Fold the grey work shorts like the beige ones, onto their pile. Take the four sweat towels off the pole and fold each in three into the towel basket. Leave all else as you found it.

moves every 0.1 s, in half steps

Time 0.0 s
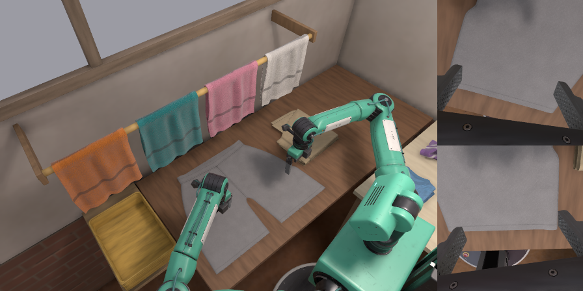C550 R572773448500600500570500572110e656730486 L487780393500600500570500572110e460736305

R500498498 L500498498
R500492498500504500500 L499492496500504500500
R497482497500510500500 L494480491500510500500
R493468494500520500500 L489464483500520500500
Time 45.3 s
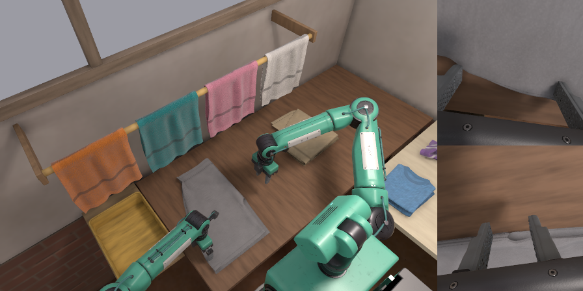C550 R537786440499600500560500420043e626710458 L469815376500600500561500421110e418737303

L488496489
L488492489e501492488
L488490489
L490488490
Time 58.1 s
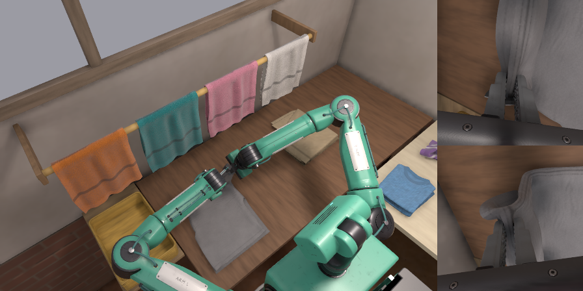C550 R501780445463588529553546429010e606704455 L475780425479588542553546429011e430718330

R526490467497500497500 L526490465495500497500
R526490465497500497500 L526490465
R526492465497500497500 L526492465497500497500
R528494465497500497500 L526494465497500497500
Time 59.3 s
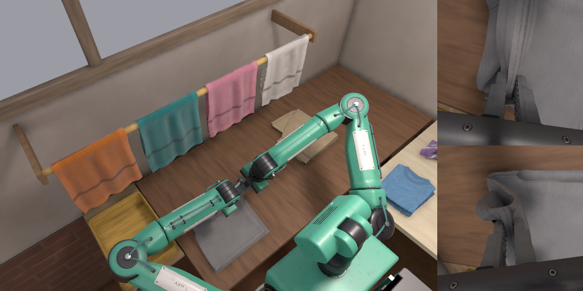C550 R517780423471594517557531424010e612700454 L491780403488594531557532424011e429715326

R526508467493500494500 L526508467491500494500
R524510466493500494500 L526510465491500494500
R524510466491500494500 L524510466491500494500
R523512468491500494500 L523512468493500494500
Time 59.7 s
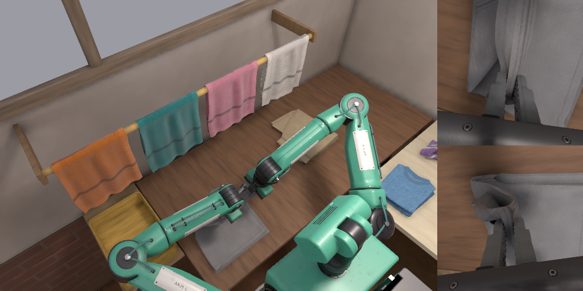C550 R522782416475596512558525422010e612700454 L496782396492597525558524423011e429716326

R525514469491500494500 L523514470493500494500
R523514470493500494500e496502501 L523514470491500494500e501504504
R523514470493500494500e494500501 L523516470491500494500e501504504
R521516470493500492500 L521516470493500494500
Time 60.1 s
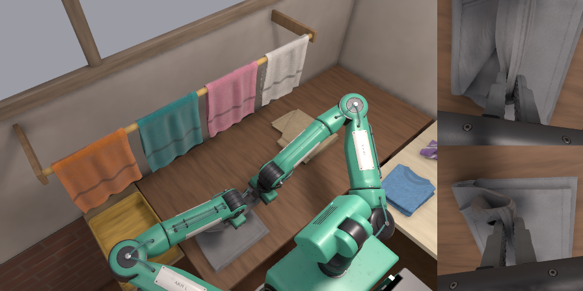C550 R527786410479598507559518421010e612701454 L500786390497598519559518421011e429716326

R520518472493500492500 L520518472493500494500
R520520474491500494500 L520518474491500494500
R520520476491500494500 L520520474491500494500
R520522476491500494500 L520520474493500494500
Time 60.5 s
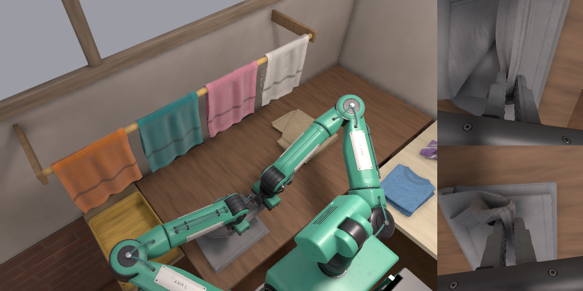C550 R531790405484599501560510420010e610703455 L505790385501599514560510421011e428719328

R517520477493500494500 L518520475493500494500
R517522477493500494500 L517522477491500494500
R517522479493500494500 L517522479491500494500
R515522479493500494500 L514522481493500494500
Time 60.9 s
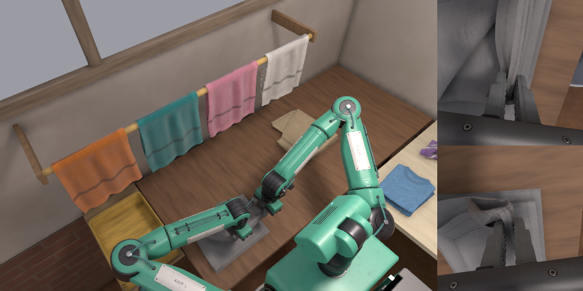C550 R534795401488599496560503420010e609706457 L508795380505600508560503420011e428723329

R512522480493500496500e491512504 L512522482495500495500
R512522482495500497500 L512522482497500497500
R514522484 L512522484e502508509
R511522486 L512522484498500500500
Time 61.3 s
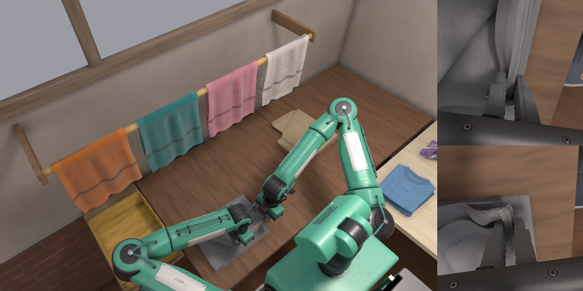C550 R537800397490599493560500420010e606708457 L510800377507600506560500420011e428725330

R511522486 L511522486
R509522488 L509520488
R506512493 L506512493
hold
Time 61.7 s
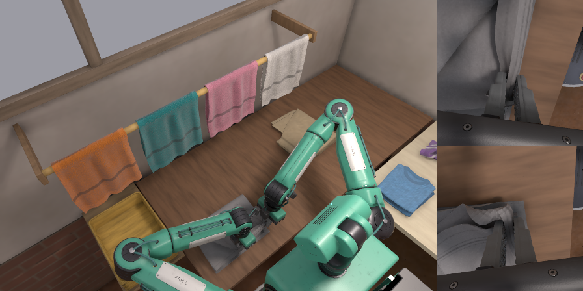C550 R538804395490599493560500420010e604710458 L512804375507600505560500420011e428728332

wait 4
R500500500 L500500500
hold
hold
L500498498
hold
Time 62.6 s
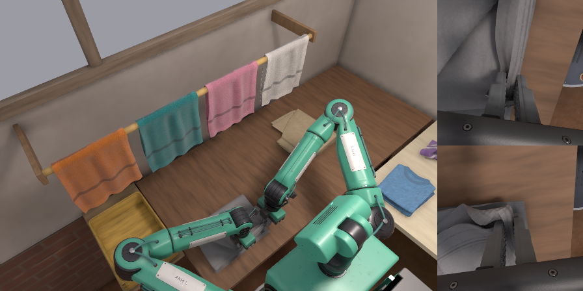C550 R538804396490599493560500420010e604711458 L511804376507600505560500420011e428728332

hold
hold
R503504497 L503502497
R505512495 L503508495
R505518495 L506516493
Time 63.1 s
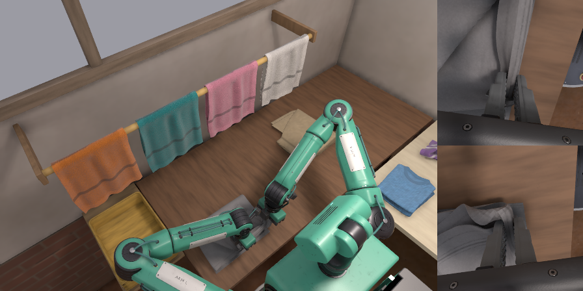C550 R538806395490599493560500420010e604711458 L512806375507600505560500420011e428728332

R506518493500498500500 L506520493
R505518495 L503520495
R505514497 L503518497502500500500
R503510497 L503516497
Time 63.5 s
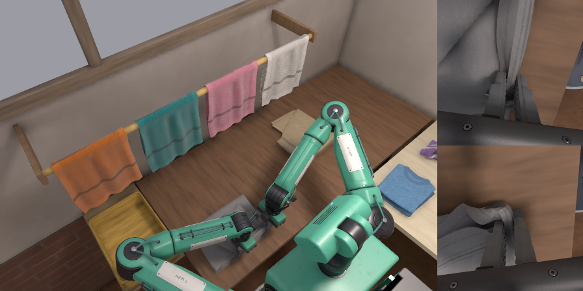C550 R539810395490599492560500420010e602714459 L512810374507600506560500420011e428731334

R502506498 L500512498
L500506498
hold
hold
hold
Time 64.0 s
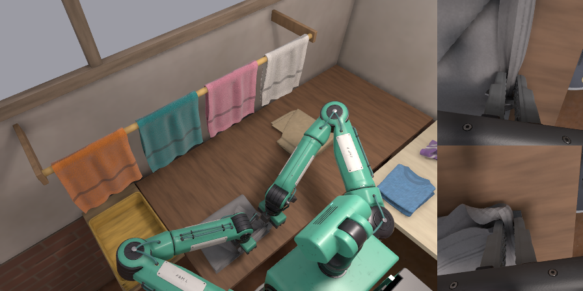C550 R539810395490599492560500420010e602715459 L512811374507600506560500420011e428733334

L500500498500500500513
L500500498498500500500
L503502497
L503502495497502497504
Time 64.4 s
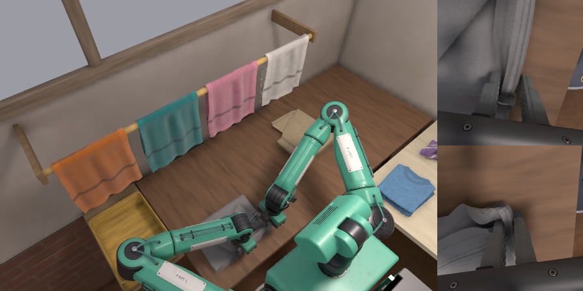C550 R539810395490599492560500420010e602714459 L513812374508600505560499420028e428733334

L508504490493502494500
L512506484491500494500
L514506481491500494500
L515504479491500494500e498504500
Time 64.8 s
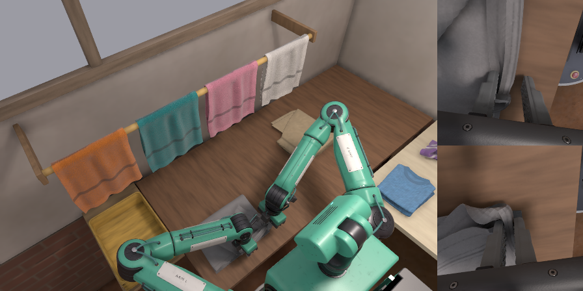C550 R539810395490599492560500420010e602714459 L515813371512599498559491420028e427735334

L513500478491500494500
L513500476491500494500
L515502477491500494500
L513502476491498494500
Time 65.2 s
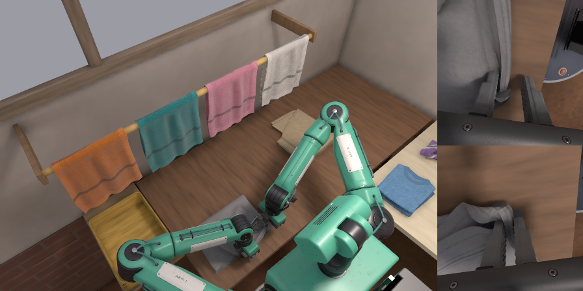C550 R539810394490599492561500420010e602715459 L518813367517598493559484421028e427736334

L513502476489500494500
L513500476489500494500
L513500476491500494500
L512500474491500494512
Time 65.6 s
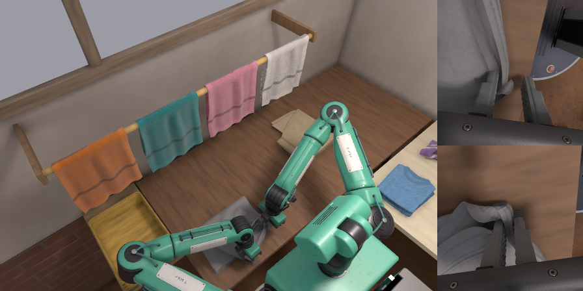C550 R539810394490599492561500420010e602715459 L520813363521597487558477422029e427738334

L503488474
L495474476496500499500
L491468476
L490468478
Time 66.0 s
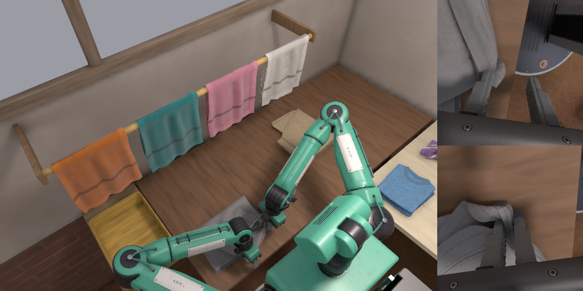C550 R539810395490599492561500420010e602715459 L519808358523596485558474422040e425736330

L495480487
L499492496
hold
hold
hold
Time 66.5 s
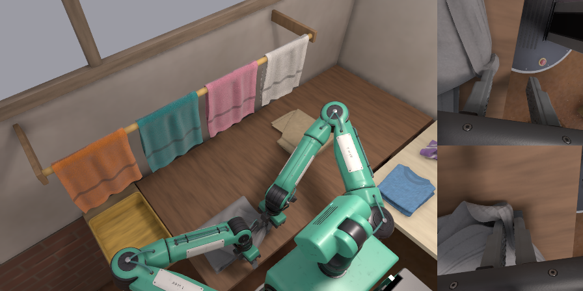C550 R539810395490599492560500420010e602715459 L519806357522596485558474423040e425735327

L486486499503500505503
L467470499506500509510e493468468
L447454499509500514500e491454447
L432446502513500517506
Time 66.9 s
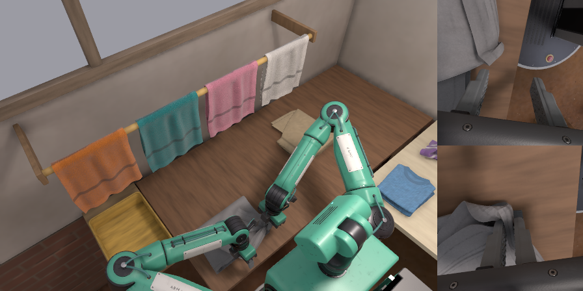C550 R539810395490599492560500420010e602714459 L512801357517598488559481422050e423729321

L425440506514500519500
R500498498 L427438509512500521504
L430440514510502519500
L430442520509502514500
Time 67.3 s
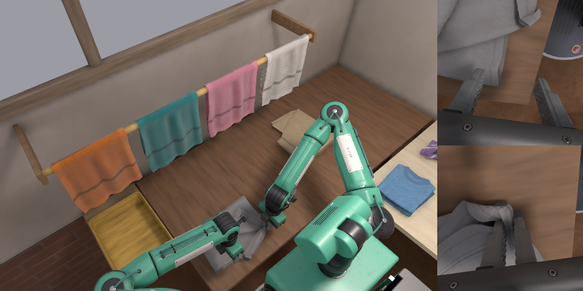C550 R539810394490599492560500420010e602715459 L496788359503600498560496420060e422721306

L430442522
L432442522e499488449
L433444527
L434444531
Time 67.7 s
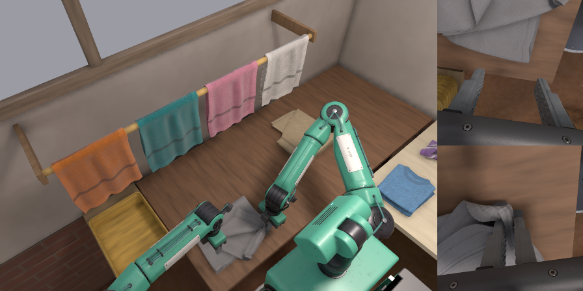C550 R539810394490599492560500420010e602714459 L481776364501600500560500420060e421719294

L434444533
L435446535
L449458530
L462468525
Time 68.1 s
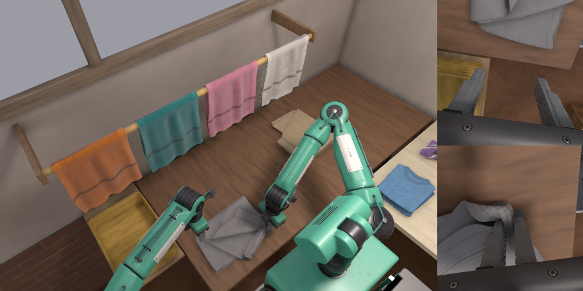C550 R539810394490599492560500420010e602714459 L468766371501600500560499420060e421719292

L481482512502500502500e503490503
L495494503
hold
hold
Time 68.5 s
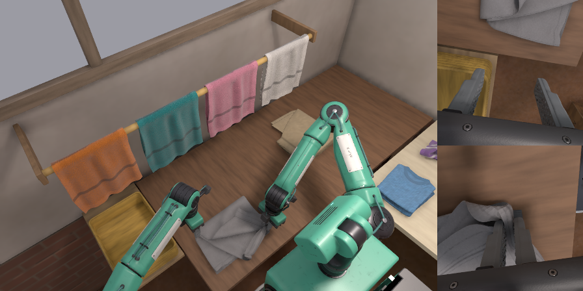C550 R539810394490599492560500420010e602714459 L465764373500600500560500420060e422717292

hold
hold
L504498499
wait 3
R500504500
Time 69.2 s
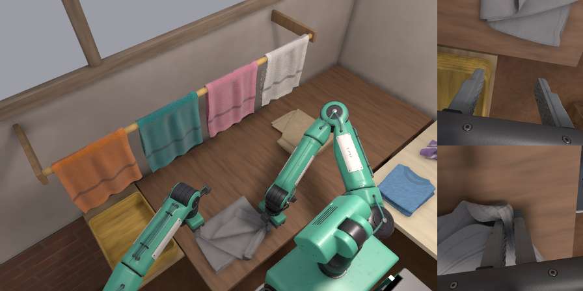C550 R539810394490599492560500420010e602714459 L465764373500600500560500420060e422717292

R498510502500502500518e492502498
R500510500
R502504498500500500500
hold
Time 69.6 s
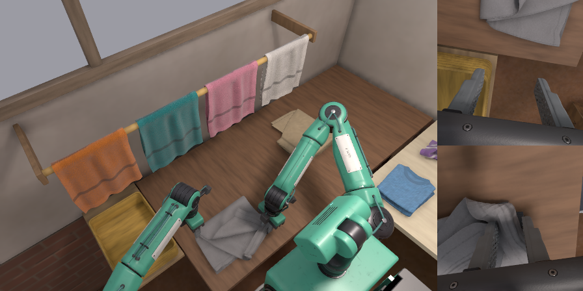C550 R539812395491599492560500420028e601715459 L465764373500600500560500420060e422717292

R503502497498500500500
R506504489495500497500
R512504482491500494500
R515504479490500492497
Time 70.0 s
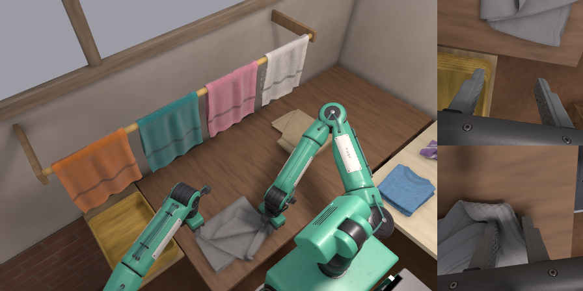C550 R540812393493599489560495420028e600716459 L465764373500600500560500420060e422717292

R515506479490500492500
R512506480491500494500
R512504482493500494500
R512502482493500494500
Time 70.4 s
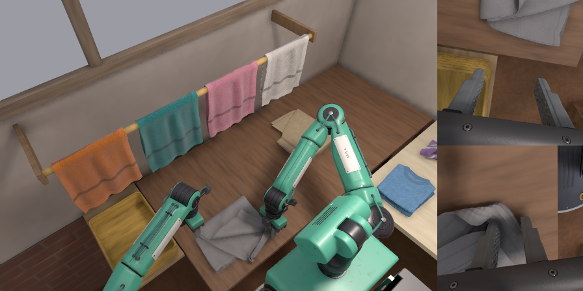C550 R542813389498598483559487421025e600718460 L465764373500600500560500420060e422717292

R512502482491500494500
R514504481491500494503
R514504481491500494500
R515504479491500494500
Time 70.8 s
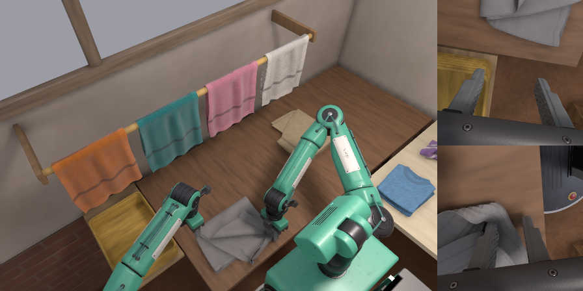C550 R544813385502597477559481421029e600720461 L465764373500600500560500420060e422717292

R517506477490500492500
R520506476490500492500e493514503
R520506476490500492500e493514503
R520508476490498492500e495518505
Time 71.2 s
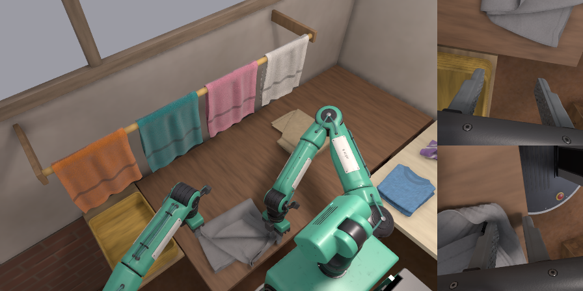C550 R547813381506596471558473423029e599722461 L465764373500600500560500420060e422717292

R520508476488498491500e495524503
R520508476488500491500
R521506476488500489507
R522498484
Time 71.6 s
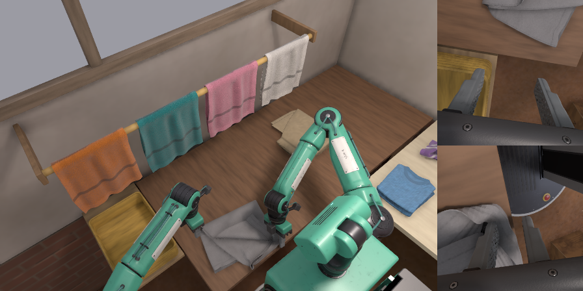C550 R550812377511593465556465425034e599724461 L465764373500600500560500420060e422717292

R521486496
R518476502
R516468503
R516466503
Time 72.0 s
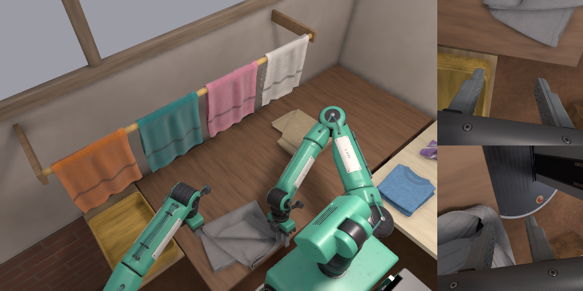C550 R553808377513592463556463426035e603723462 L465764373500600500560500420060e422717292

R515470505
R510482502
R504492501
L502500500
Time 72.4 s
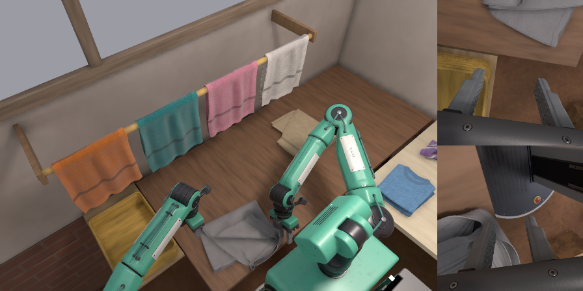C550 R555804378513592463556463426035e607721462 L465764373500600500560500420060e422717292

hold
hold
R503494507503500503500 L502498498
R503486515509500508500
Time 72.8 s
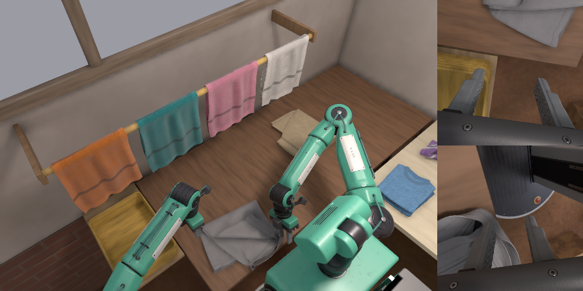C550 R555804378512592464556464426035e608720462 L465764373500600500560500420060e422717292

R505476524514500511500
R508468528516500510500e535460489
R512464531515500507500
R512464529513500505500
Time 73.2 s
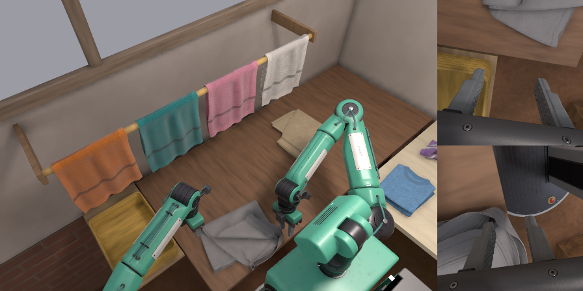C550 R556797384506596474558476423035e616713460 L465764373500600500560500420060e422717292

R514466530512500503500
R514466530512500503500
R514468532511498504500
R513470534514498503500
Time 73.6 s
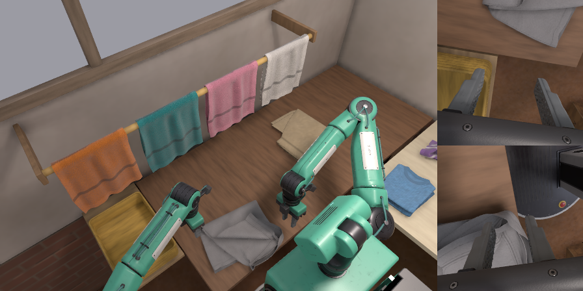C550 R559790391503598482559484421035e625709458 L465764373500600500560500420060e422717292

R512474537514500503500
R512478539516500503500e535484487
R512482541516500501500
R512484541516500501500
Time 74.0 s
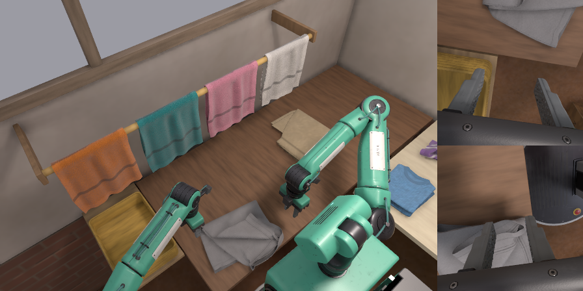C550 R561786400501600493560494420035e634706455 L465764373500600500560500420060e422717292

R509486537512500503500
R506490528510500502500
R503496515
hold
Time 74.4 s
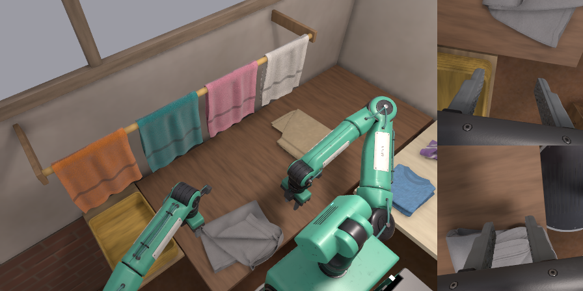C550 R562784406500600500560500420035e638706454 L465764373500600500560500420060e422717292

hold
R502498498
R500498498
R490502498500504500500
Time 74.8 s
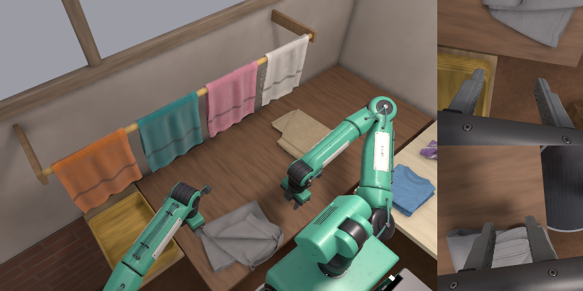C550 R562784406500600500559500420035e638706454 L465764373500600500560500420060e422717292

R476506497500510500500
R462512496500518500500
R454516496500522500500e436486501
R449520497500524500500
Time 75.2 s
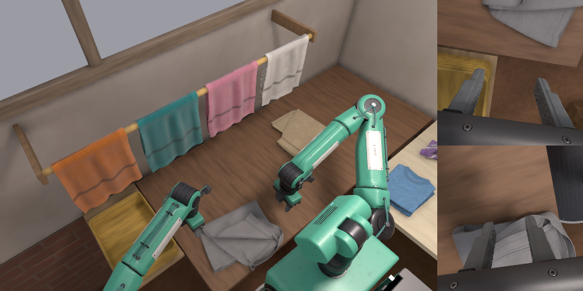C550 R554787405500600500548500412035e628704455 L465764373500600500560500420060e422717292

R449520497500524500500
R451522498500524502500
R453524498502526502500
R455526499502526500500
